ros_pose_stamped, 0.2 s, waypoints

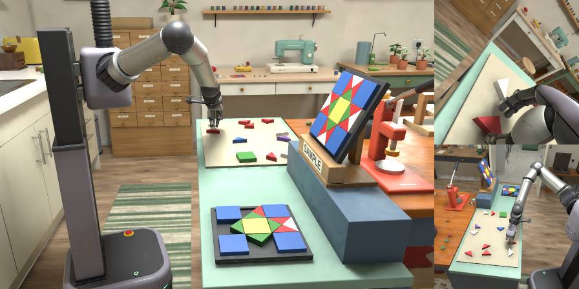R 430 -91 838, 0 1 -100, 55 84 0, 33, tips 12 16 105, 20 62 105, 5 62 106, -8 34 55. Base. Camera 5 -1356 1269, 31 88 -36, 94 -33 0
pose: {position: {x: 0.4299, y: -0.0907, z: 0.8381}, orientation: {x: -0.286, y: -0.958, z: -0.003, w: 0.002}}
gripper: {position: 0.0330}
thumb: {thumb_x: 0.0122, thumb_y: 0.0165, thumb_z: 0.1046}
index: {index_x: 0.0201, index_y: 0.0619, index_z: 0.1054}
middle: {middle_x: 0.0048, middle_y: 0.0622, middle_z: 0.1055}
ring: {ring_x: -0.0084, ring_y: 0.0342, ring_z: 0.0554}
base: {forward: 0.0000, left: 0.0000, turn_left: 0.000}

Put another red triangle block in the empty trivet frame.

pose: {position: {x: 0.4293, y: -0.0912, z: 0.8261}, orientation: {x: -0.286, y: -0.958, z: -0.002, w: 0.002}}
gripper: {position: 0.0233}
thumb: {thumb_x: 0.0131, thumb_y: 0.0206, thumb_z: 0.1046}
index: {index_x: 0.0201, index_y: 0.0569, index_z: 0.1054}
middle: {middle_x: 0.0048, middle_y: 0.0562, middle_z: 0.1055}
ring: {ring_x: -0.0084, ring_y: 0.0342, ring_z: 0.0555}
base: {forward: 0.0001, left: 0.0001, turn_left: 0.000}
